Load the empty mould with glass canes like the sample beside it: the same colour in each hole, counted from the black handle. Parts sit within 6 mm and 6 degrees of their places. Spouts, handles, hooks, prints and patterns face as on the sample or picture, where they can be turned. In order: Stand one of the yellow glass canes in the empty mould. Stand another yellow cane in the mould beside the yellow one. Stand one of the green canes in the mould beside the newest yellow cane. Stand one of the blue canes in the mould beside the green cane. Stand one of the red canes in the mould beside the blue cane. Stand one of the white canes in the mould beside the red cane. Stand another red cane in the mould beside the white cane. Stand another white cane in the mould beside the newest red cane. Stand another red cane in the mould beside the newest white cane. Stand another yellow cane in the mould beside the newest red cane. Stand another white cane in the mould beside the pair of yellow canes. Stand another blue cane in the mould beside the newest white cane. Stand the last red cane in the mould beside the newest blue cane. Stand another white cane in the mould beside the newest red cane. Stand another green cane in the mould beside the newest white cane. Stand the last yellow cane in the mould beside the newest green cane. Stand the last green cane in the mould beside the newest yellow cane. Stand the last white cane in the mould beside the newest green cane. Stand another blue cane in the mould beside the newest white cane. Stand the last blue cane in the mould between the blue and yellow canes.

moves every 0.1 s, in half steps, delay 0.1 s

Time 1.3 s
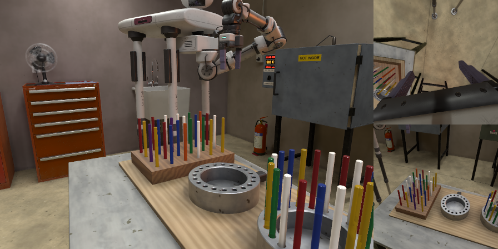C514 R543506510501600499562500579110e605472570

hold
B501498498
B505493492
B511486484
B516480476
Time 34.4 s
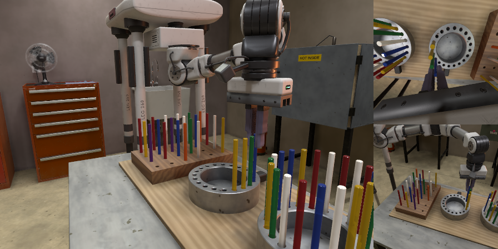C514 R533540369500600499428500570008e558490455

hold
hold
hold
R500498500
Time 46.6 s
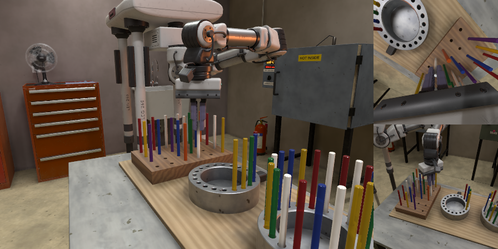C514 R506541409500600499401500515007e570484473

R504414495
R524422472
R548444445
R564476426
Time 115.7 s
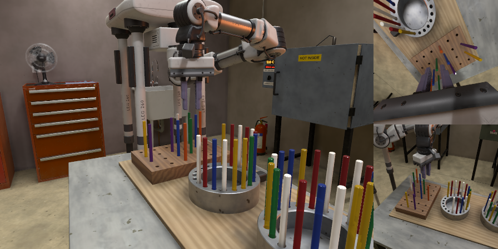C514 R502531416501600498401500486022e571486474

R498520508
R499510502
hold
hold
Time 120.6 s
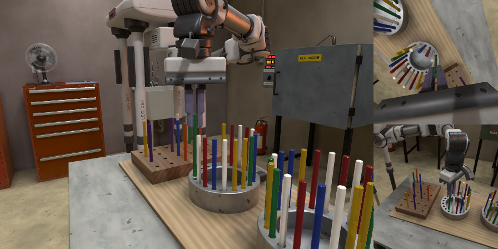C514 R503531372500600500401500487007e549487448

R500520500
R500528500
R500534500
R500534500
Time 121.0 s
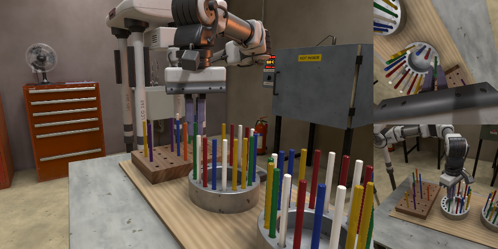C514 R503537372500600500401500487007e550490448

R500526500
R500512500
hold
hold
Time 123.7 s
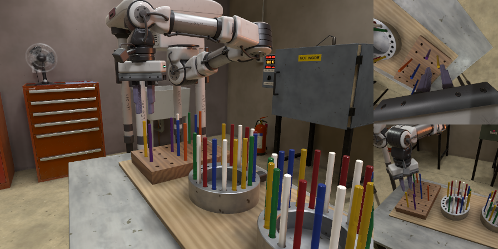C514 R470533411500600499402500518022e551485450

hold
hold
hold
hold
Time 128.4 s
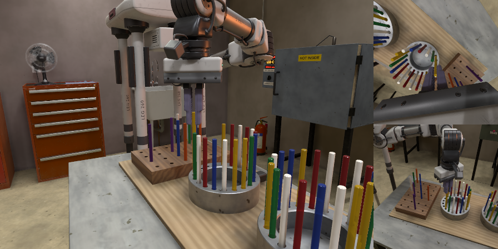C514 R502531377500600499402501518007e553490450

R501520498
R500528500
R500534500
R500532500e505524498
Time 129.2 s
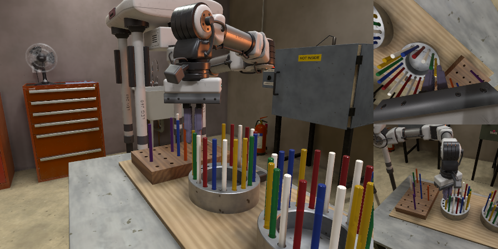C514 R502540377501600499402501518007e554495450

R500500500500500500515
hold
hold
hold
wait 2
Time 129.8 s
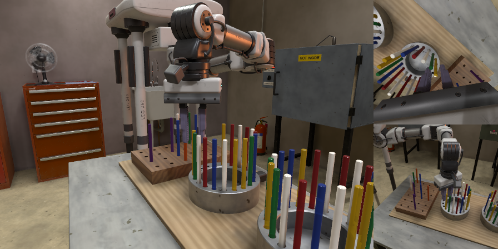C514 R502540377501600499402501518022e554495450

R500492500
R500478500
R500452500
R501426503
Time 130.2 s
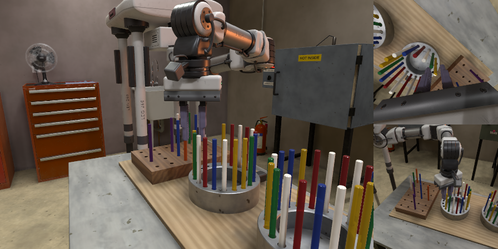C514 R502537377501600499402501518022e553492450

R499424526500502500500
R497446563500506500500e526460539
R498476590500510500500e542460557
R498498603502514501500e550478563
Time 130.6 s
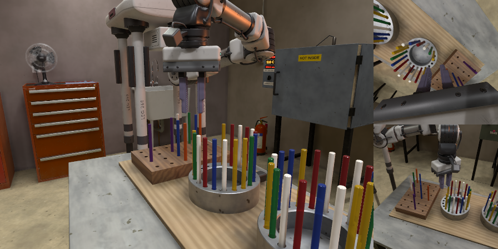C514 R502524385501600499402501521022e558484457

R495510608502516501500
R495514608502516501500
R495512608502516501500
R495512608502518501500
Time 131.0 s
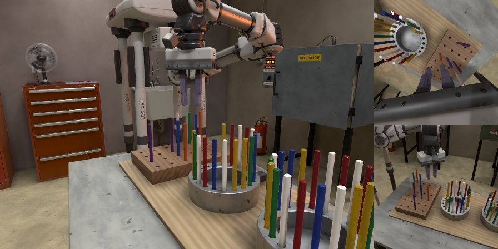C514 R501526408501600499405501532022e568484470

R496512607500518500500
R494514606502516501500
R495518595502514501500
R496526578502512501500
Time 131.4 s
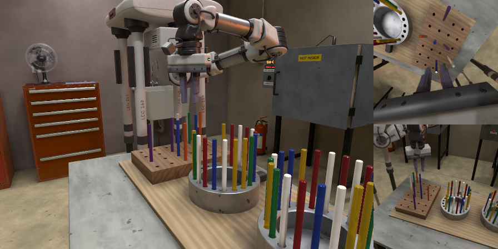C514 R500528431500600499410501543022e575485482

R498532552502508501500
R499530526
R498522508
hold
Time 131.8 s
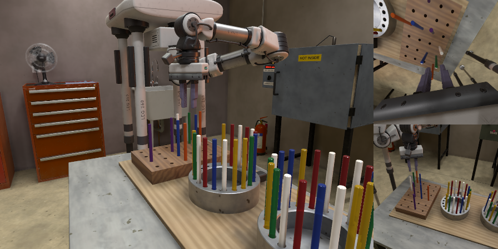C514 R500534440500600499412501547022e577489485

hold
hold
hold
hold
R500518500e502514496
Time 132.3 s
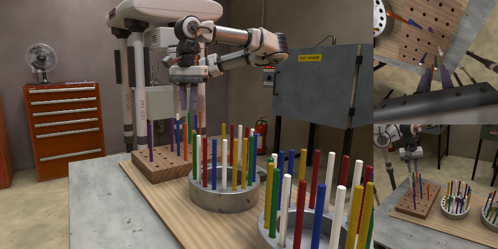C514 R500535440500600499412501547022e577489485

R502534501e502522496
R502538501
R500532500
R500520500
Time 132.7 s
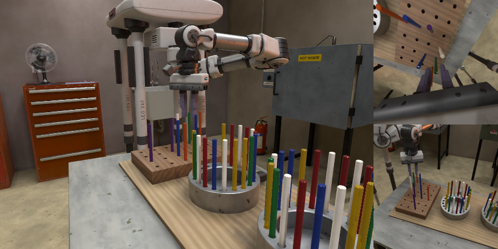C514 R500542440500600499412501547022e578493485

hold
hold
R500500500500500500478
hold
hold
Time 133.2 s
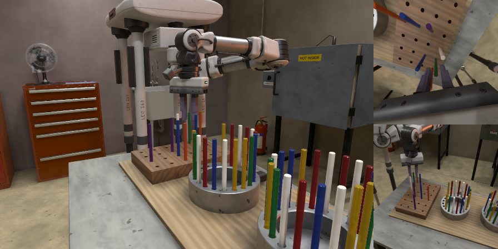C514 R500543440500600499412500547022e578493485

hold
hold
hold
R500496500
R500484500
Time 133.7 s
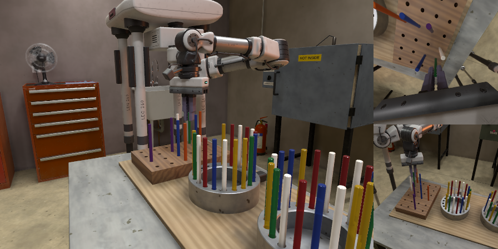C514 R500543440500600499412500547007e578493485

R500466500
R500438500
R501414498
R500400500
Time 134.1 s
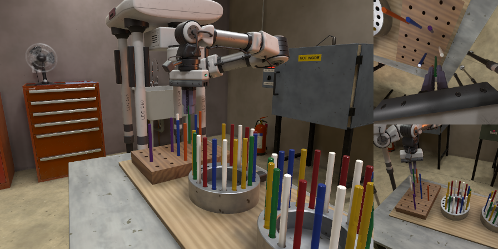C514 R500533440500600499412501547007e577487486

R500398496
R501402478
R503414455
R506440427e470476455
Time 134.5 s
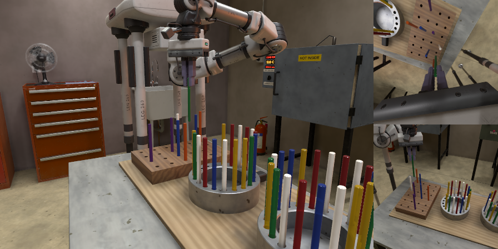C514 R500512437500600499412500547007e573477484

R505468405
R506490394
R507502392
R509508392
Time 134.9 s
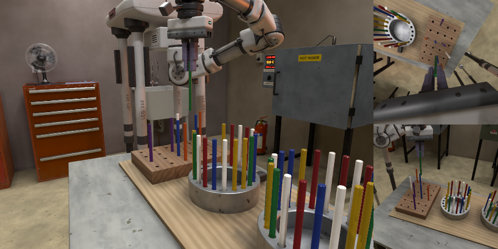C514 R501505417500600500412500547007e565476471

R509514392
R508526395
R505540401
R505560414
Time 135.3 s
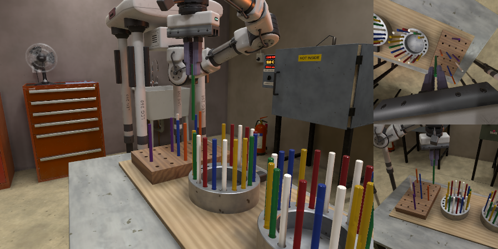C514 R503509395500600500412500547007e557478459

R505576429
R503580455
R502574477
R502556492
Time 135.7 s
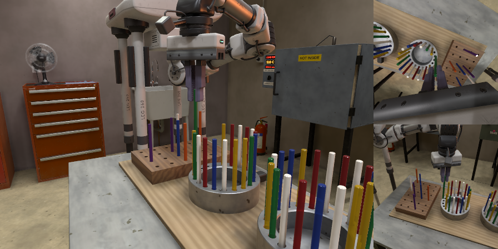C514 R504524382500600500412500547007e555486454

R501536498
R498516499
hold
R499500502
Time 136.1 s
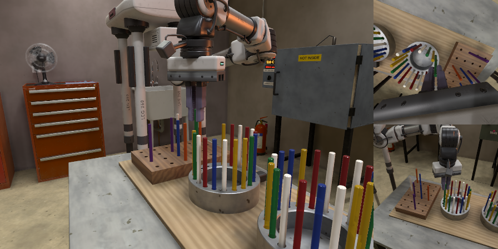C514 R504530381500600499412500547007e556488453

hold
hold
hold
R502506501
R502512501
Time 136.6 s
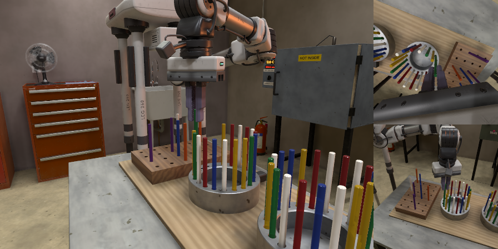C514 R504530381500600499412500547007e556488454

R502518501
R500522500
R500528500
R500534500
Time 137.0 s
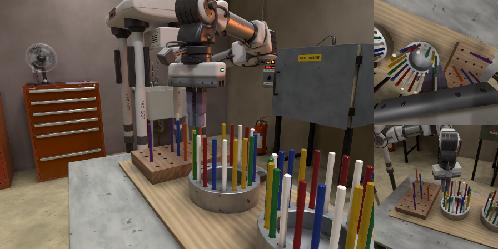C514 R504534382500600500412500547007e557490454

R500532500
R500524500
R500512500
R500504500
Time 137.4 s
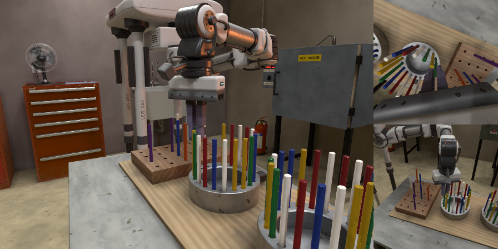C514 R504540382500600500412500547007e558493454

hold
hold
R500500500500500500515
hold
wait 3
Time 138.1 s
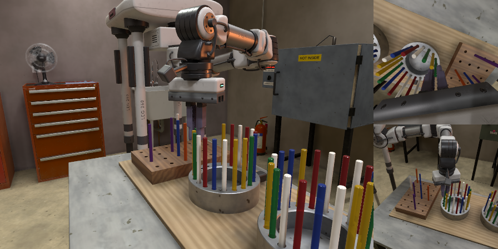C514 R504541382500600499412500547017e558493454

hold
R500492500
R500476500
R500450500
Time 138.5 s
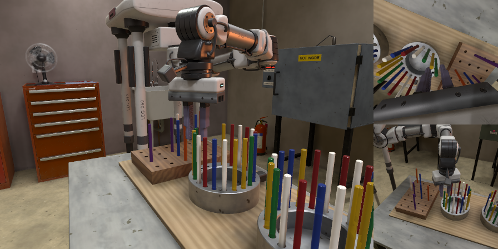C514 R504539382500600499412500547022e557492454

R498422504e489468499
R493422530501502498500
R484452567501508498500
R479484596500512500500
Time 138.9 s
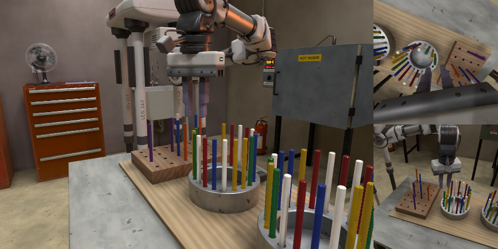C514 R503525386501600499412501548022e558485457

R476504606500516500500
R476512608500520500500
R474514607502522501500
R474514607502522501500
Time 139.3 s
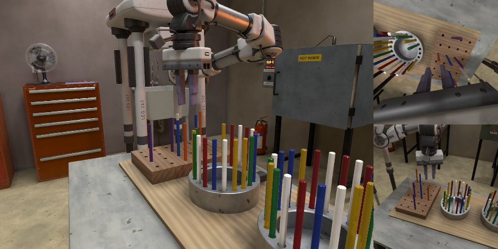C514 R498526408501600498419502559022e566485467

R474514607502520501500e527516533
R477520600502518501500
R481528582502514501500
R485534555502510501500
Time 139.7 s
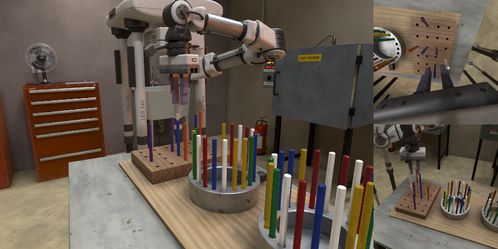C514 R493529430501600498429502570022e571488473

R492532527
R498524510
hold
R500502500
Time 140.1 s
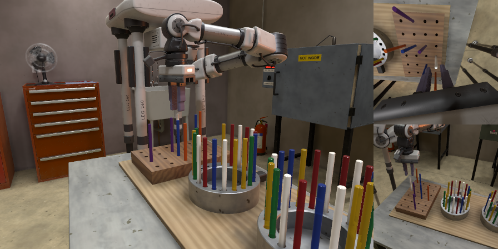C514 R491535435501600499431501572022e572490473

hold
hold
hold
R500516500
R500534500
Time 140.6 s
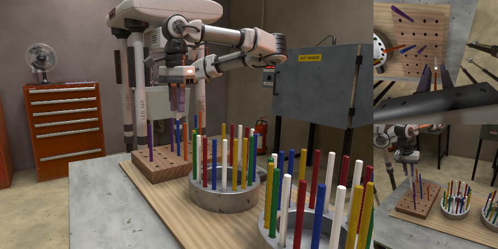C514 R491535435501600499431501572022e572491473

R500540500
R500532500
R500518500
hold
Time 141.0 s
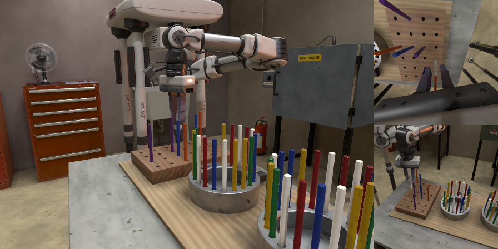C514 R491543435501600499431501572022e572494473

hold
R500500500500500500478
hold
hold
hold
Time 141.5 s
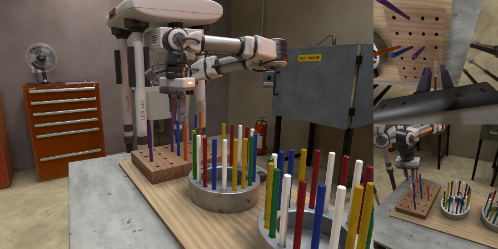C514 R491543435501600499431501572009e573494473

hold
hold
R500498500
R500484500
R500464500
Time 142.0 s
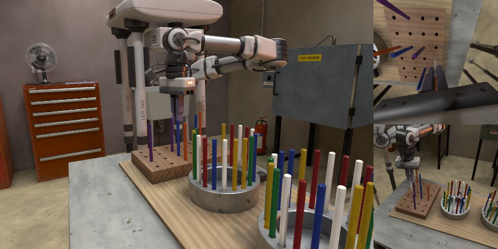C514 R491542435501600499431501572007e572493473

R500436500
R501412498
R502398492
R505398485
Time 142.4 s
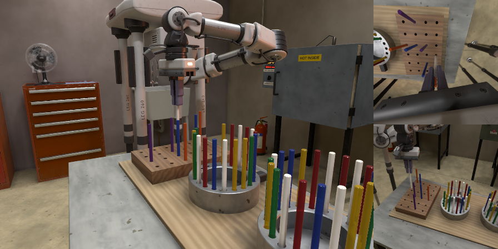C514 R491524434500600499431501572007e571485474

R511406463
R520420439e477474478
R526446417e477482474
R530470404e475466484
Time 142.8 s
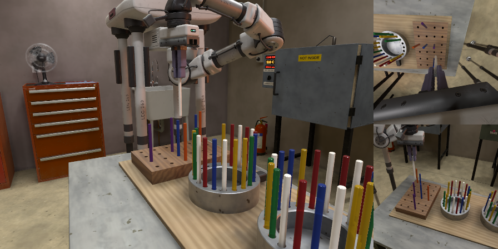C514 R495507423500600500431500572007e566478470

R531490397e474472481
R532504396
R531522397
R531538402
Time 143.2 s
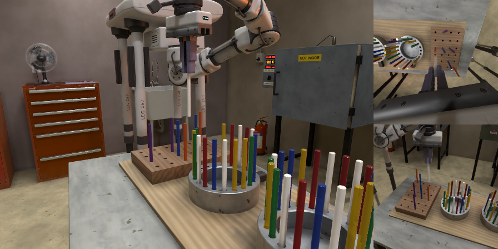C514 R502507401500600500431500572007e560476464

R526560417
R520578434
R513582458
R506576478
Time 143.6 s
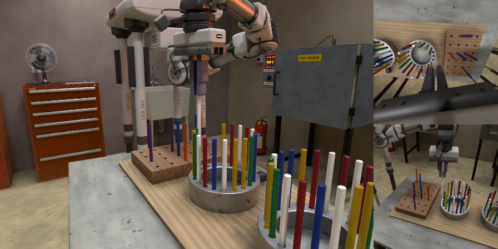C514 R506521387501600500431500572007e558483457

R502556492
R501536498
R500518500
hold
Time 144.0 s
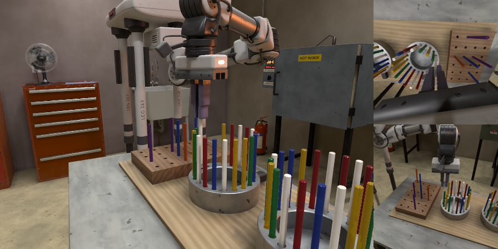C514 R506530385501600499431501572007e559487457

hold
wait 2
R502506501
R502512501
R502516501
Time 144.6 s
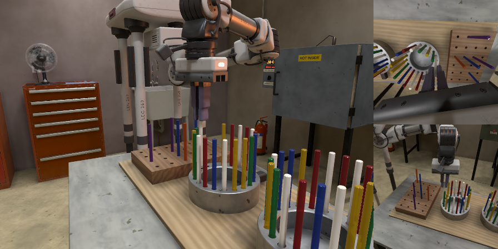C514 R507531386501600499431501572007e560488457

R500520500
R500528500
R500534500
R500532500
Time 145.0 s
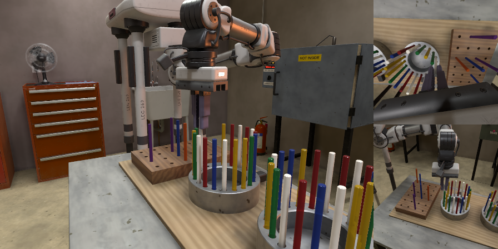C514 R507537386501600499431501572007e560491457

R500524500
R500514500
hold
hold
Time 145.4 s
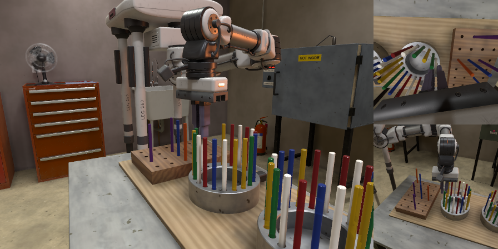C514 R507540386501600499431501572007e561492457

R500500500500500500515
hold
hold
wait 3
R500498500
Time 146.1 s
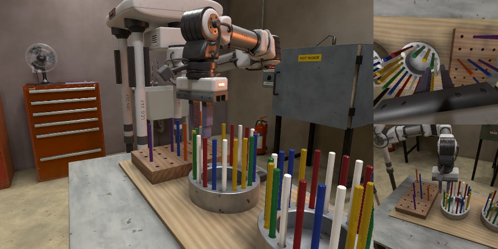C514 R507540386501600499431501572022e561492457

R500486500
R500468500
R499444502
R498426508500502500500
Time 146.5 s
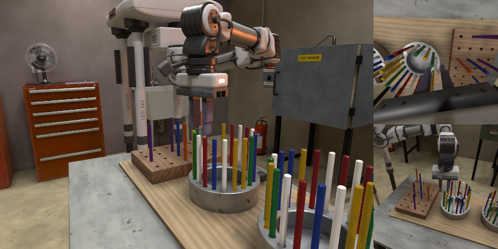C514 R507536386501600499431501572022e560489457

R499428535500504500500
R498444565500508500500
R498474588500514500500
R497498596500520500500
